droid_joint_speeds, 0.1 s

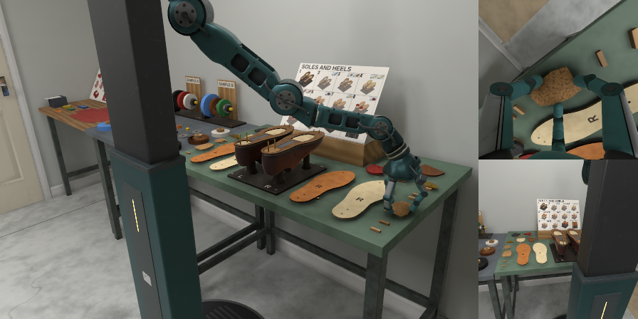R joints 53 42 36 -11 -39 -162, 412 -466 24, 1 0 -100, -43 90 0, 59, tips 0 -38 152, 32 19 152, -32 19 152. Torso joints 760. Base. Camera -550 -875 553, 62 70 -35, 74 -68 -6

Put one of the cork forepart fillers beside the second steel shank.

[0.00, -0.01, 0.02, 0.00, -0.01, 0.00, 0.68, 0.000, 0.012, 0.000, -0.009, -0.005, 0.000, 0.009, -0.005, 0.001, 0.000, 0.000, 0.000, 0.00]
